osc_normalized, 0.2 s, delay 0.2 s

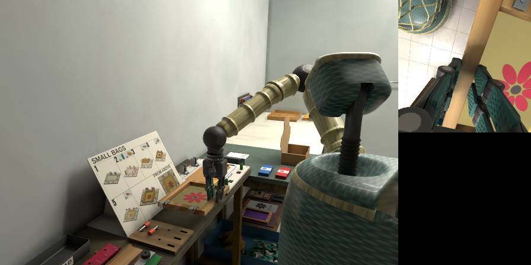R 524 -42 58, -1 -1 -100, 96 29 -2, 22. Camera -182 784 595, 67 -70 -25, -72 -69 -1

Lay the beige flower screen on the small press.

[0.062, -0.175, 0.025, 0.004, 0.006, -0.209, 1.00]
